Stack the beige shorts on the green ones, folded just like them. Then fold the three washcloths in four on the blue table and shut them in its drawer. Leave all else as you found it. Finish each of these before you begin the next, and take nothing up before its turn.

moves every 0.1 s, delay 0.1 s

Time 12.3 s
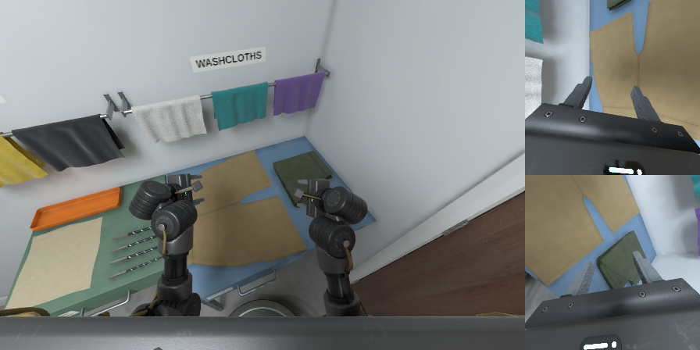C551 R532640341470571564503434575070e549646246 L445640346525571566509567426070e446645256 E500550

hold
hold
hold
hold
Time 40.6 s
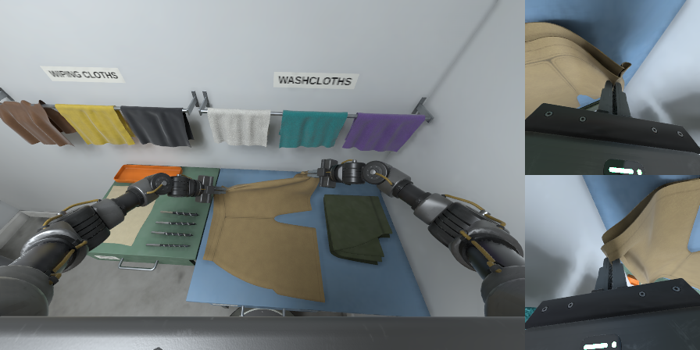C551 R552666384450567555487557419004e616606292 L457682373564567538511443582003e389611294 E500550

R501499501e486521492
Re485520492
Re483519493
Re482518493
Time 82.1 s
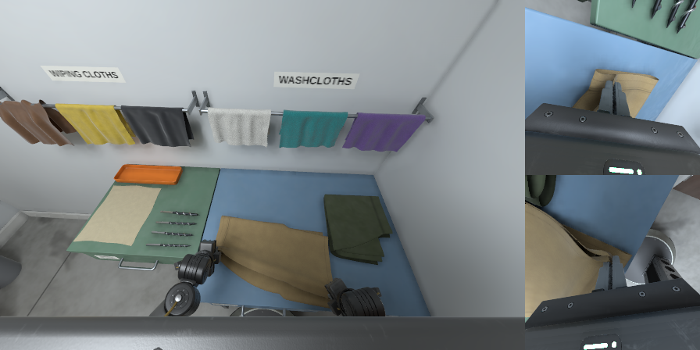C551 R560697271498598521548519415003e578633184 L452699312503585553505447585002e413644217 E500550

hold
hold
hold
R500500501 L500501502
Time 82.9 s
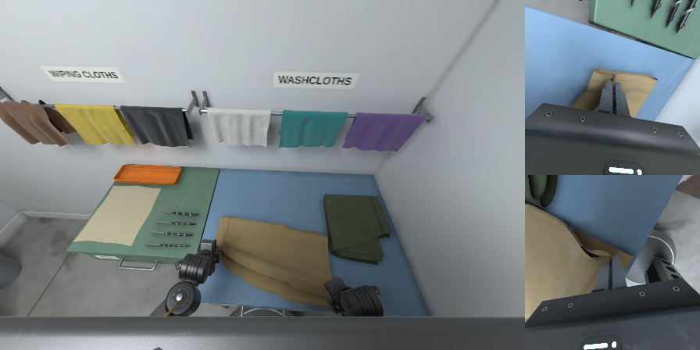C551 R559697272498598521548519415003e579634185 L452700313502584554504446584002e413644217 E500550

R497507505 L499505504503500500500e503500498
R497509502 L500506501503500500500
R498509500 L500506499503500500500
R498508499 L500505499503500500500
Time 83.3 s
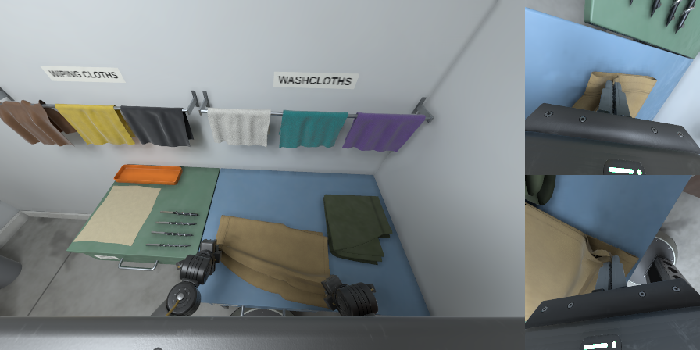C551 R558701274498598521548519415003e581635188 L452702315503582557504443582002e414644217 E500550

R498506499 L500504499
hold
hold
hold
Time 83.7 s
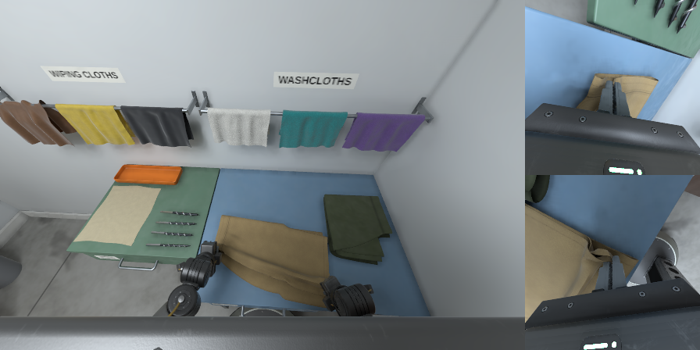C551 R558702273498598521548519415003e583635189 L452703314503581558504442581002e414644216 E500550

hold
R501500495 L499500496
R502501490 L498500492
R503501486 L497501488
R504501486 L497501488
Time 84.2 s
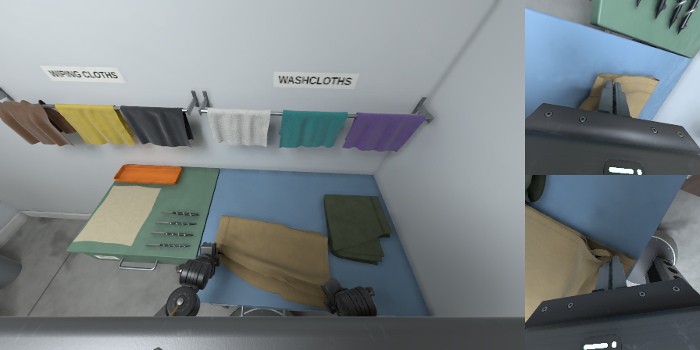C551 R558702271498598521548519415003e584634188 L451703312503581558504442581002e414644215 E500550

L498500492
hold
R501500499
hold
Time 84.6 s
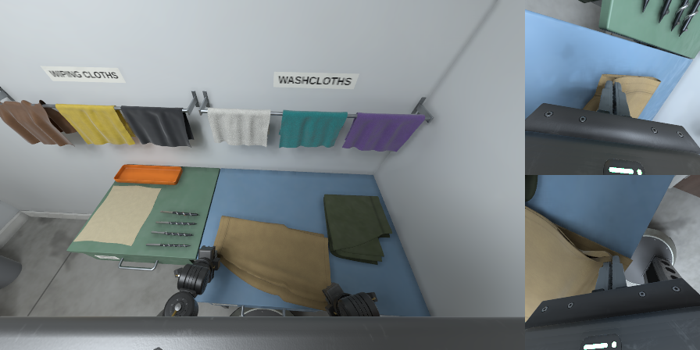C551 R559703269498598521548519415003e585633185 L451703310503581558504442581002e413643213 E500550

R501500499
hold
R501501500500500500510 L499500500501500500510
R501501499500500500505 L499500499501500500506
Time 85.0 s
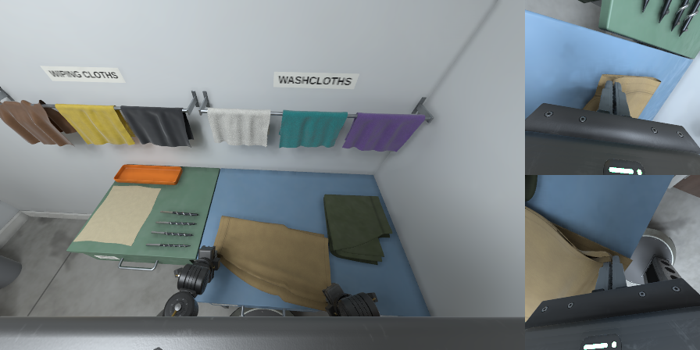C551 R559702268498598521548519415003e585632185 L451703310503581558504442581002e413643213 E500550

R501500498500500500517 L499500498500500500515
R501499498 L500499497
R502498498500500500521 L500497495500500500524
R503497498e496499496 L498493492
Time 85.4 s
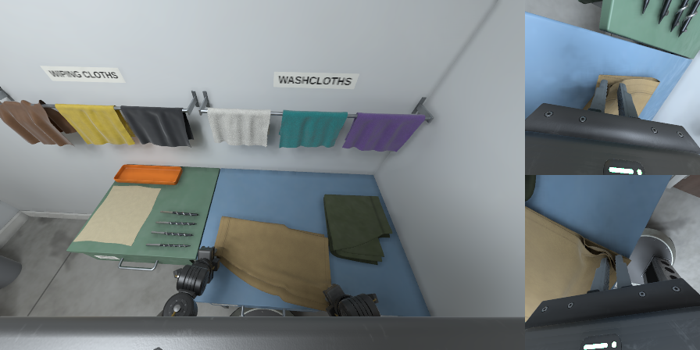C551 R559703268498598521549519415013e585632184 L451703309503581559504441581026e412643212 E500550

R503495498e500498497 L497493489499500500500
Re518498505 L497493493
R501497500e538497515 L498497497
Re548497524
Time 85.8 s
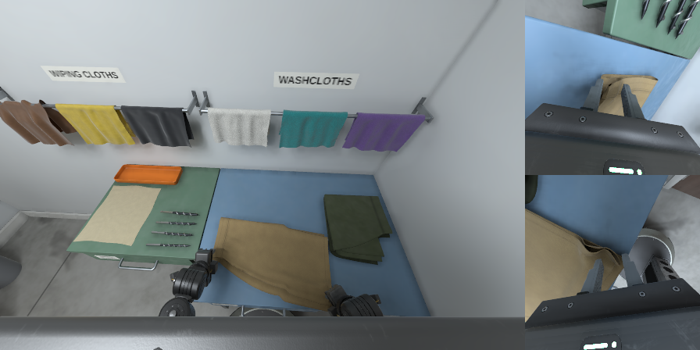C551 R560701267498598521549519415034e587631184 L450700306503581558504441581033e411642210 E500550

Re548495528
Re545494531
Re541494533
Re538493535
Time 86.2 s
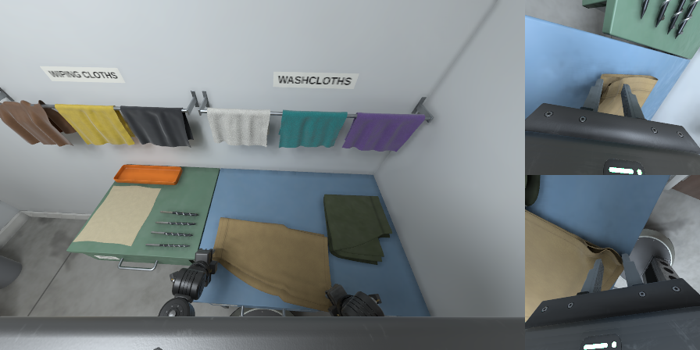C551 R560701267498598521548519415034e604629193 L449700306503581558504442581033e410642209 E500550

Re535493537
Re531492539
Re528492540
Re524491540
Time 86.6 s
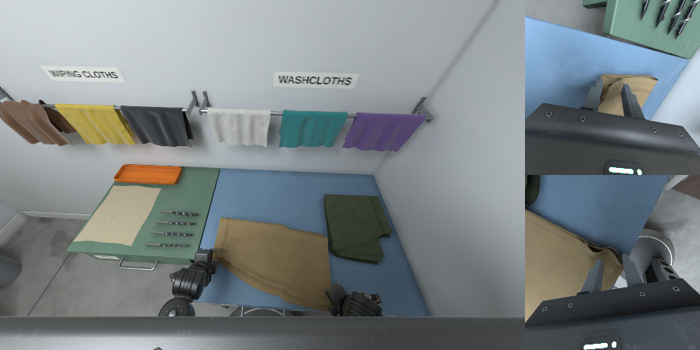C551 R560701267498598521548519415034e619627208 L449700306503581558504442581033e411642209 E500550

Re521491541
Re518491541
R501500500
hold
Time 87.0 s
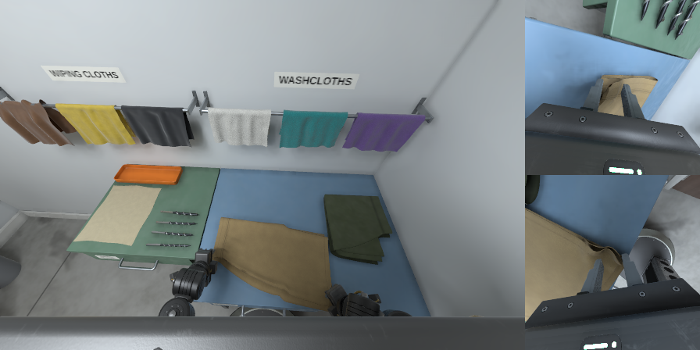C551 R560701267498598521548519415034e626624218 L450700306503581558504442581033e411642209 E500550

hold
hold
hold
hold
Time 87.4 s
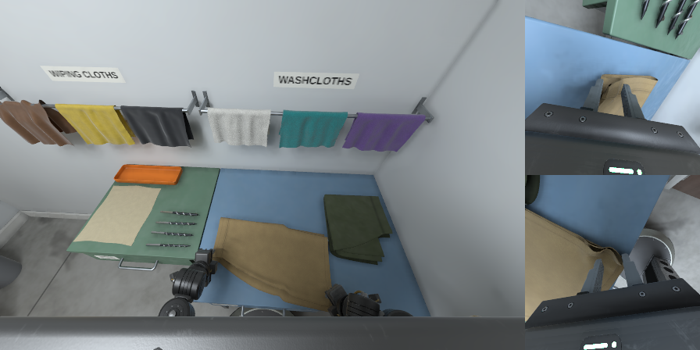C551 R560701267498598521549519415034e625625218 L450700306503581558504442581033e411642209 E500550

R499500500e494503490
Re485506474
R499500500e475509461
Re470508458
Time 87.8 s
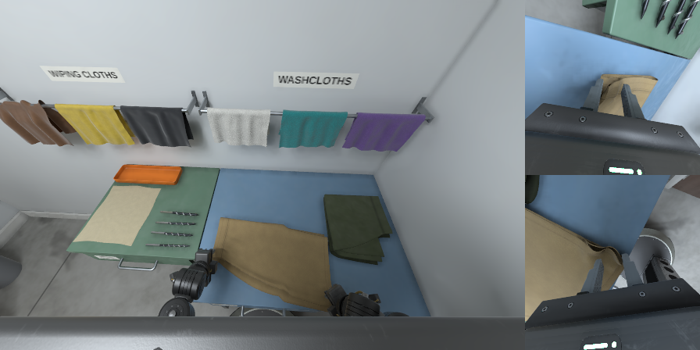C551 R560701267498598521549519415034e623626213 L449700306503581558504442581033e410642209 E500550

Re465508459
Re462507461
Re458507463
Re456506467
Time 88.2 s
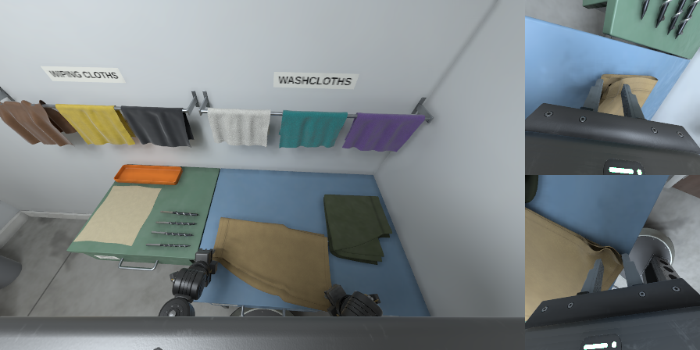C551 R560701267498598521549519415034e609629198 L449700306503581558504442581033e411642209 E500550

Re453506470
Re465504480
Re483502491
R502500501e498500499
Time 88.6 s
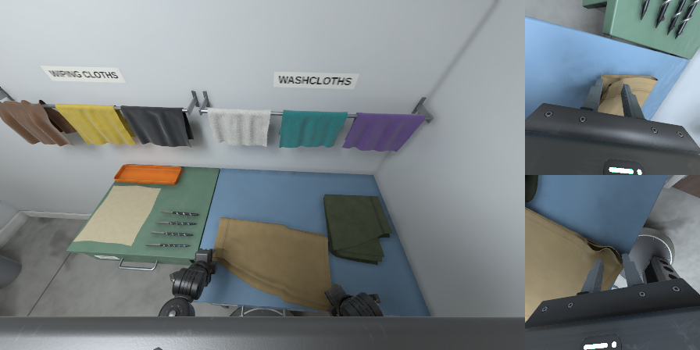C551 R560701267498598521549519415034e592631187 L450700306503581558504442581033e411642209 E500550

Re502499500
hold
hold
hold
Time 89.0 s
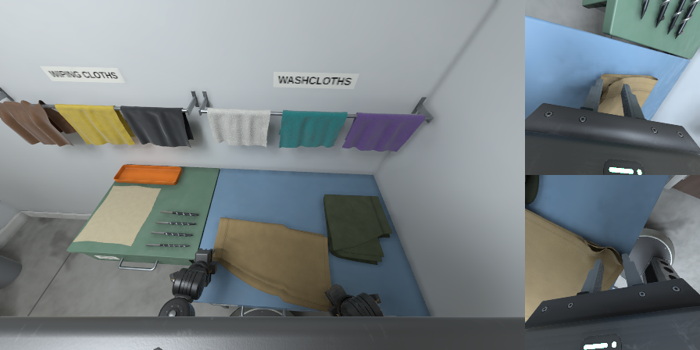C551 R560701267498598521549519415034e591631186 L449700306503581558504442581033e410642209 E500550

R500495501501501500500e503499500 L500493501499500500500
R500490502502501500500e506498500 L502486503498500500500
R501483506503501500500e510498502 L507481510496500500500
R501479511505502501503e513499506 L512482517493500501500
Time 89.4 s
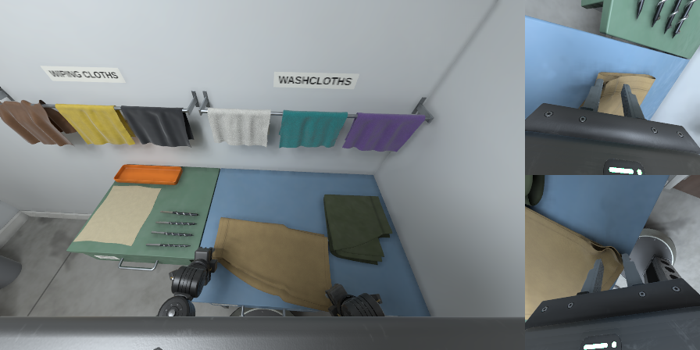C551 R560699268498597522548521415034e593631186 L450697307503582557504443582033e411642210 E500550

R501480516505502501500e511501508 L516489524492500501500
R501484518505502501506e506503509 L519497528492500501500
R501488521505501500500e500505509 L520504530492500500500
R501489523505501501503e498506509 L519507530493500500500
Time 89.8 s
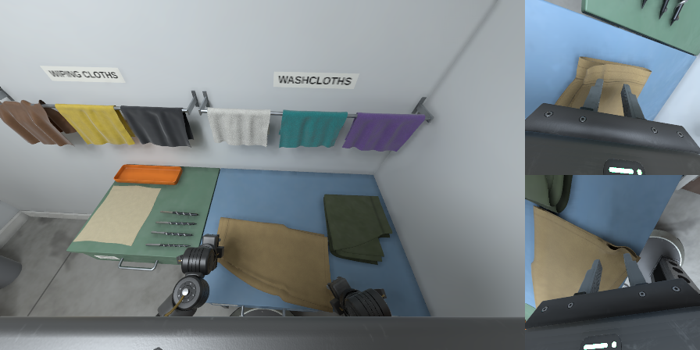C551 R560691273498596529545527415040e596631188 L456694316502587549505451587033e417646221 E500550

R501489528506502501500e492509511 L517512527494500500500
R502489532506503501500e484512512 L514517523495500500500
R501492530505502502500e478513512 L510518516496500500500
R501495523503502502500e477512511 L505515510
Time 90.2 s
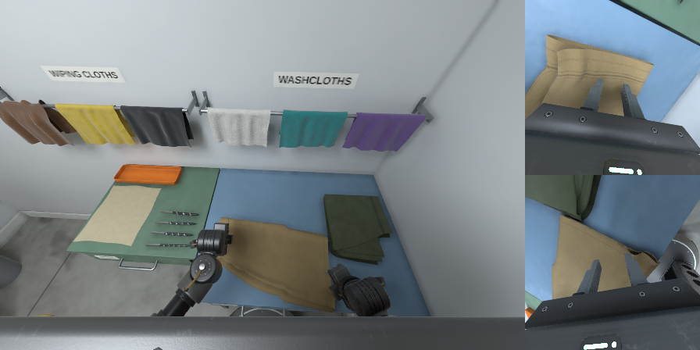C551 R561687284498593536543533416043e593634192 L462699326502591542505458591033e428648233 E500550

R501498512e485508507 L502509504
R501499504500500501503e493504505
Re498501502
hold
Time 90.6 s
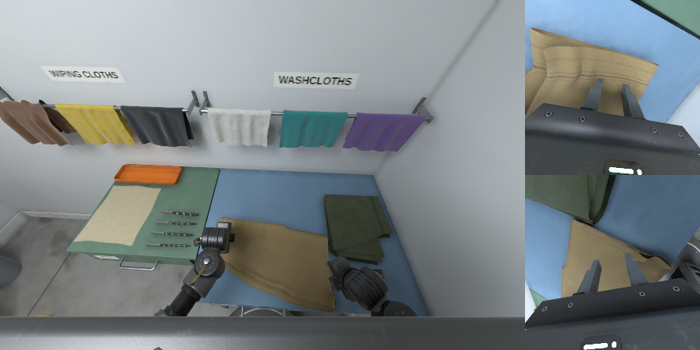C551 R561687289497593538542535416045e588637195 L463702327502591541505459591033e433648235 E500550

hold
hold
hold
L500503500
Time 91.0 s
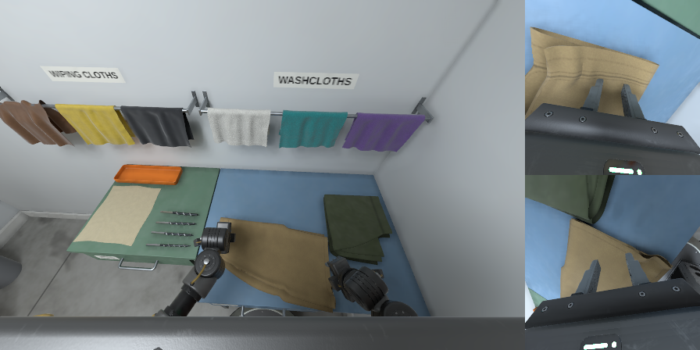C551 R561687289497593537542535416046e587637195 L463702327502591541505459591033e433648235 E500550

L500505500
L500505500
hold
hold
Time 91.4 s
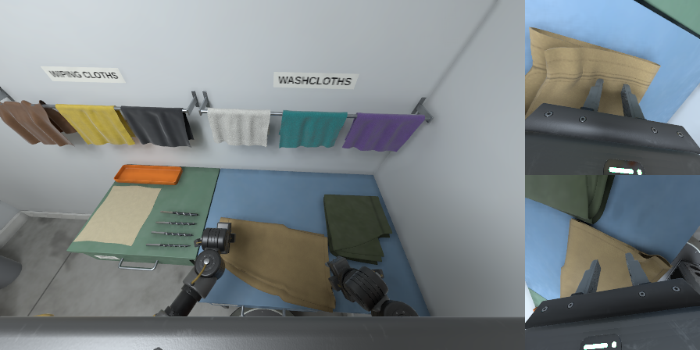C551 R561687289497593537542535416046e587637195 L463703328502591541505459591033e433648235 E500550

L497502501
L493502502
L489502504
L485502505
L483502506
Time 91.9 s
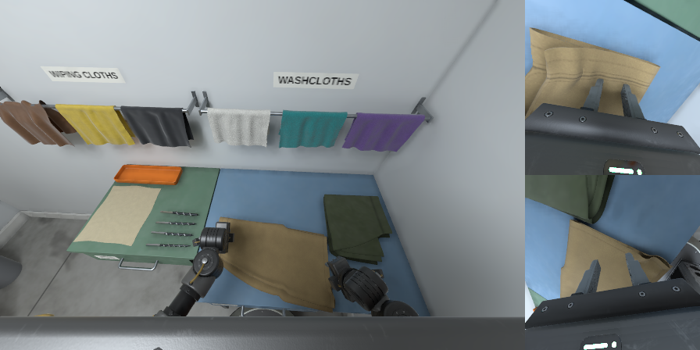C551 R561687289497593537542535416046e586637195 L461703328502591541505459591033e433648234 E500550

L482502506
L482502506
L483502505
L485502505
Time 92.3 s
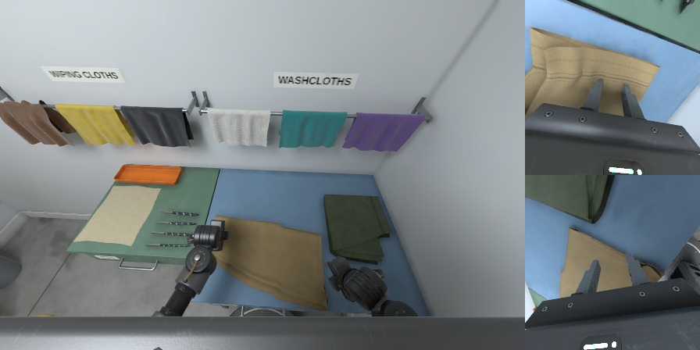C551 R561687289497593537542535416046e586638195 L456703330502591541504459591033e433648234 E500550

L489502504
L493502502
hold
hold
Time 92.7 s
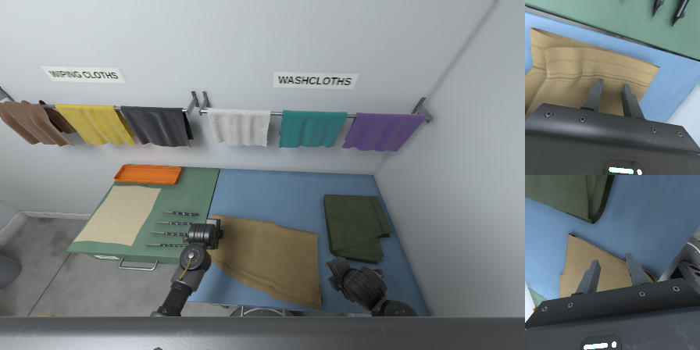C551 R561687289497593537542535416046e586638195 L452703331502591541505459591033e434648234 E500550

hold
L500493502500499500503
L502483505501496499507
L506470511502491496500
L509464515502487494505
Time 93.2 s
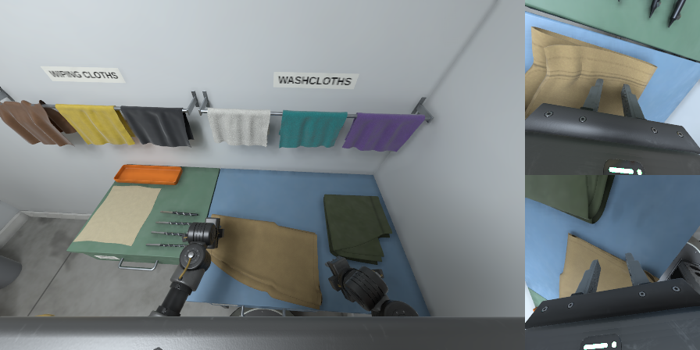C551 R561687289497593537542535416046e586637195 L452700332502591541503459591037e433648234 E500550

L510465519501484492500
L508472519501483492500
L506480516500485493500
L504486512500489495500
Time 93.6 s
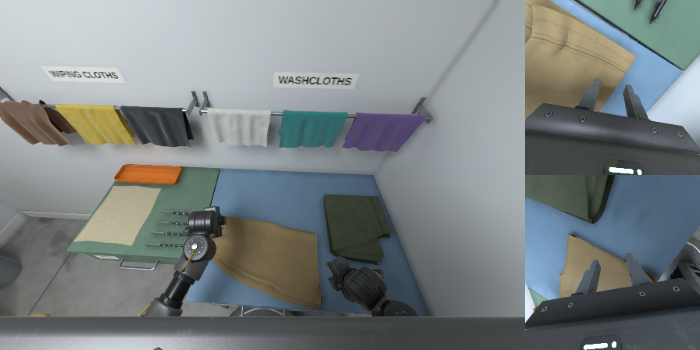C551 R561687289497593537542535416046e586638195 L455688338502590543482458589042e432648242 E500550

L502492507500494497500
hold
hold
hold
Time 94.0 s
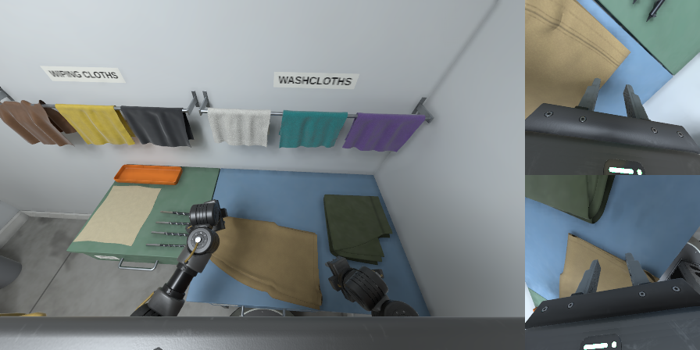C551 R561687289497593537542535416046e586638195 L456684341502590544470459586042e432647246 E500550

B500500499
B498500493
B495500483
B490500470
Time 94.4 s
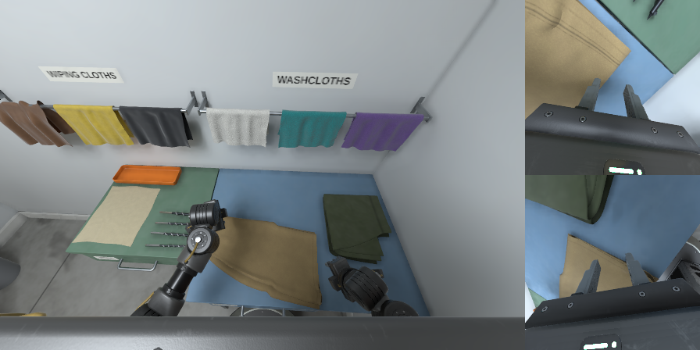C551 R561687288497593537542535416046e586637196 L456684341502590544471459586042e432647246 E500550

R501499498 L502499499 B486500458
Re506498499 B483501447
R501499498500501500500 B480501437
R501500499 B477501430
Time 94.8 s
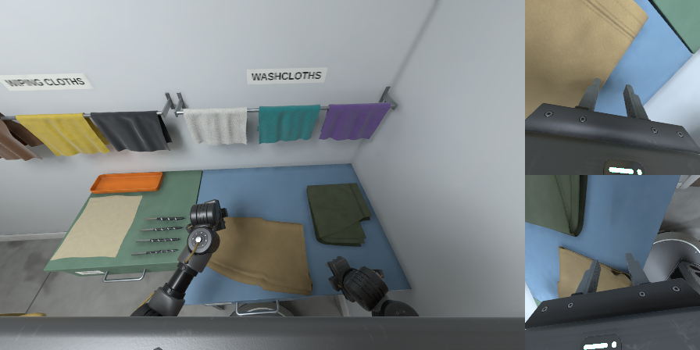C551 R561687288497593537542535416046e587637198 L457684341502590544471459586042e431647246 E500550

L500500500 B475502425
B474502419
B473502417
B474502420
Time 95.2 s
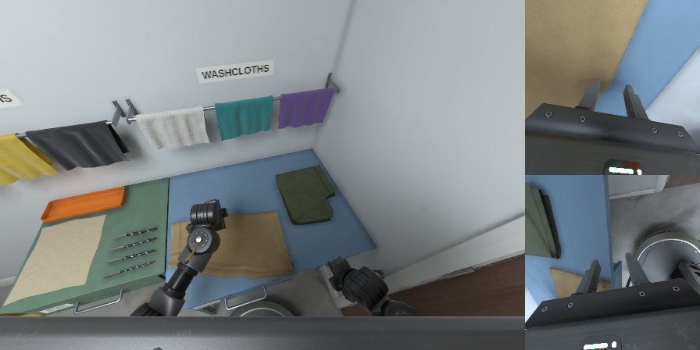C551 R561687288497593537541535416046e587637199 L457684342502590544471459586042e431647246 E500550

L500500500 B474502421
B475502424
B477502431
B480501439
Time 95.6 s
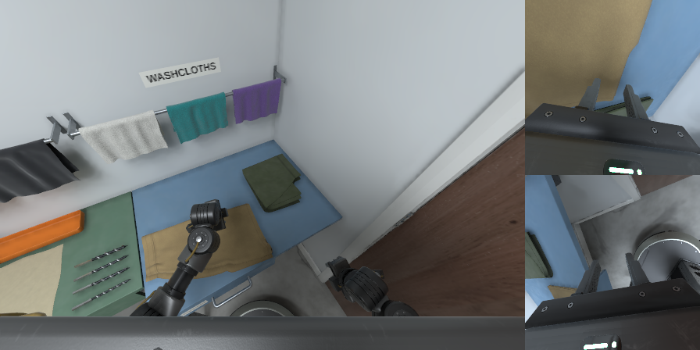C551 R561687288497593537541535416046e587637199 L457684342502590544471459586042e431647246 E500550

B483501449
B487501459
L498501501 B490501470
R499500501 B495501484
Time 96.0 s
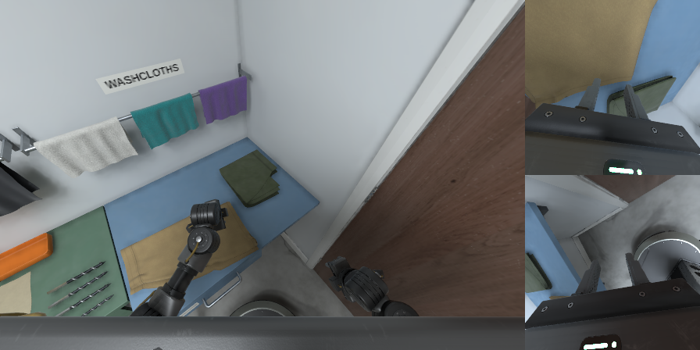C551 R561687289497593537541535416046e587637197 L457684342502590544471459586042e431647247 E500550

R499500502 L498500500
L499500500
hold
hold
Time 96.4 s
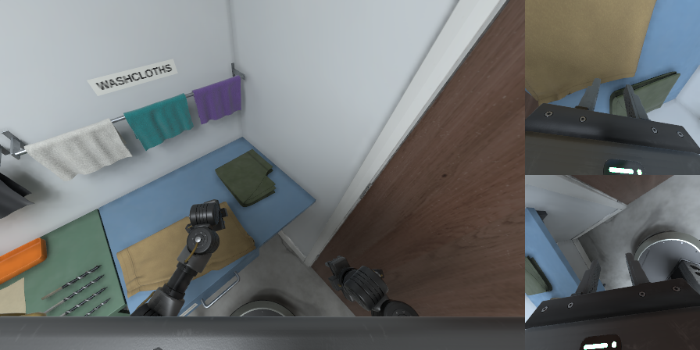C551 R561687289497593537541535416046e587637195 L456684341502590544471459586042e432647246 E500550

hold
hold
hold
L501501502500499499500
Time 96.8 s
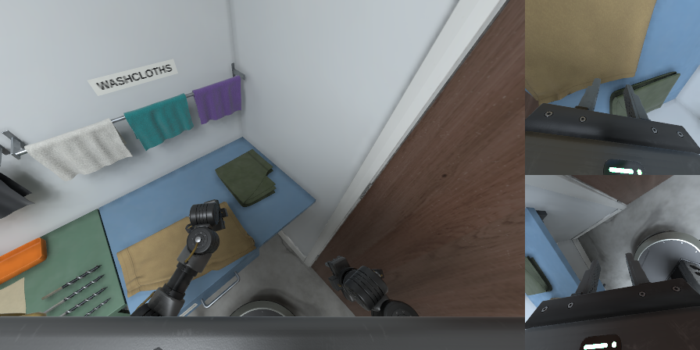C551 R561687289497593537541535416046e587637196 L456684341502590544471459586042e432647247 E500550

L502501504499497499500
L503502505499495498500e499499507
L504502507499493497500e496499509
L505504508499492496500e499499509
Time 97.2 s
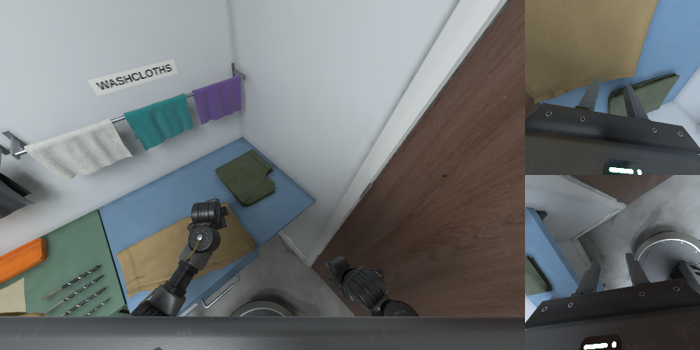C551 R561687289497593537541535416046e587637196 L457685343502590543466460585042e432647248 E500550

Re501500500 L506503510498490496500e500498512
L507504511498488495500e501497515
L508505512497487495500e501496516
L508505513497485494500e501496517
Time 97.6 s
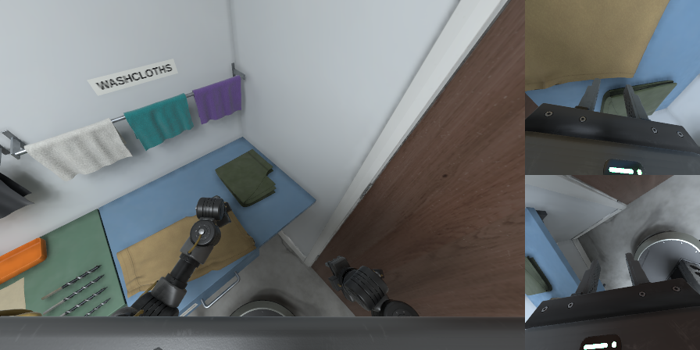C551 R561687289497593537541535416046e586637195 L460686347501591541452464580042e432646252 E500550

L508505513497483494500e501495519
L507506513497481494500e501495520
L507506514497480494500e501494521
L506506514497480494500e501493522
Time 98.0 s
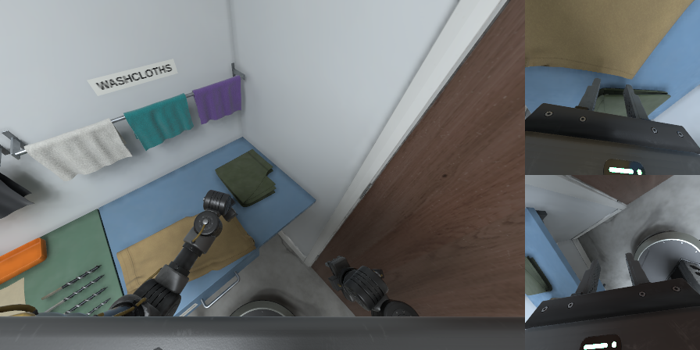C551 R561687289497593537541535416046e587637196 L462688352499593537433471569042e432644260 E500550

L505506514497478494500e501492523
L504506512496477494500e501491523
L503506512496476495500e501491524
Re500500500 L501505511497475495500e501490524
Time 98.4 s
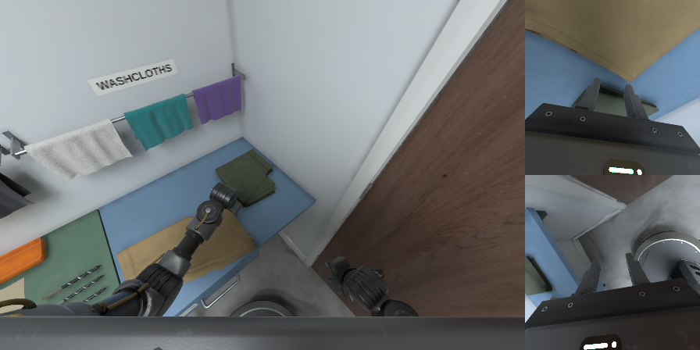C551 R561687289497593537541535416046e587637196 L464691357495595532414479548042e432642268 E500550

L500505510497475496500e501489523
L498503509498475497500e501488523
L497503509498475497500e501488523
L495502508498474498500e501488522
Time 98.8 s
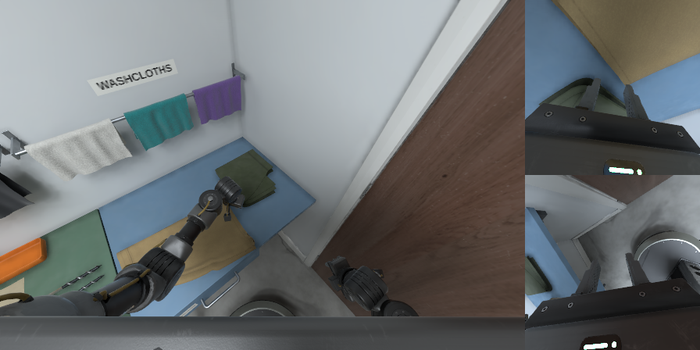C551 R561687289497593537541535416046e587637195 L464693360490596527403484518042e432637277 E500550

L493501507499475498500e501487522
L493500506499476499500e501487520
L492500505500477499500e500487519
L492499504500478500500e501488518
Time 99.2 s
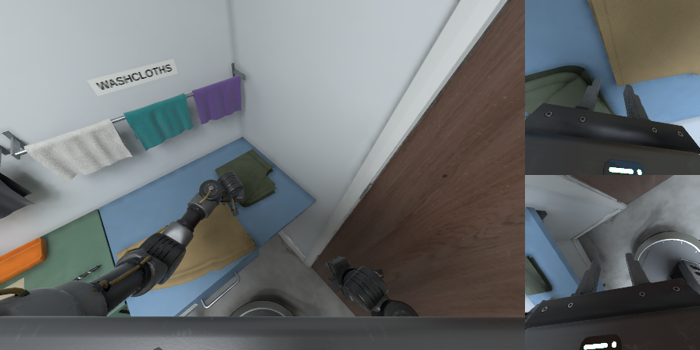C551 R561687289497593537541535416046e587637195 L462693363484596521402486487042e432633285 E500550

L491498504500480500500e500489516
L491498503500481500500e501489515
L492497503501483500500e501490513
L493497502501485501500e500491511
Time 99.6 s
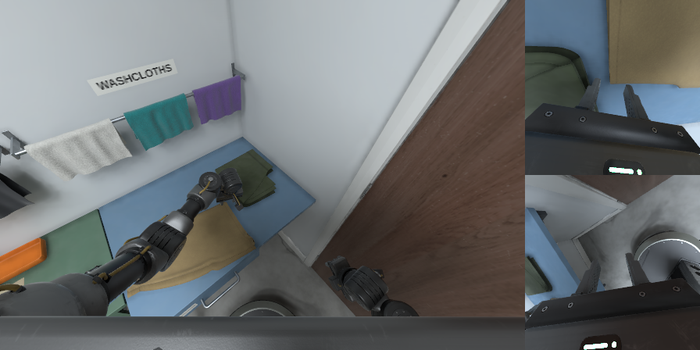C551 R561687289497593537541535416046e587638195 L458693364479596517409486462042e432628292 E500550

L493497502501487501500e500492510
L494498501501489501500e500493508
L495498501501492500500e500494506
L497499500500495500500e500496504
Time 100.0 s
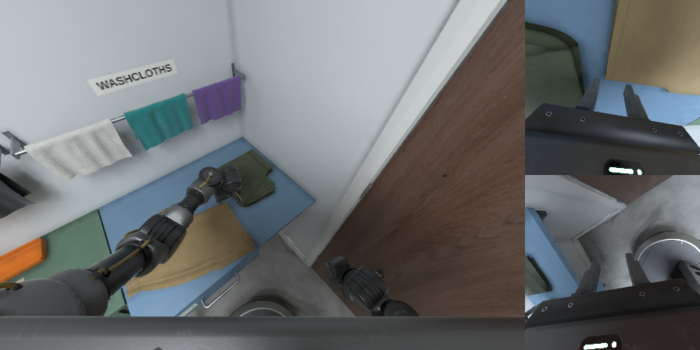C551 R561687289497593537541535416046e587638195 L456692365475596515416486447042e432625295 E500550

L498499500500497500500
hold
hold
hold
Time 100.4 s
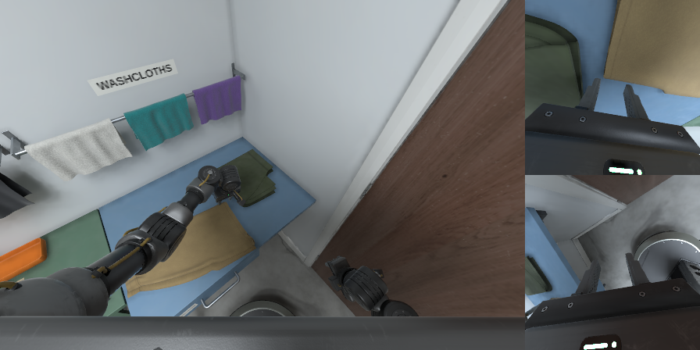C551 R561687289497593537541535416046e587637196 L455692365474596514418486444042e432624296 E500550

hold
R498500501
R494501503500501502500
R488502507501503504500e496505507
R481503510501505506500e496506511
R475503513501506508500e498507517
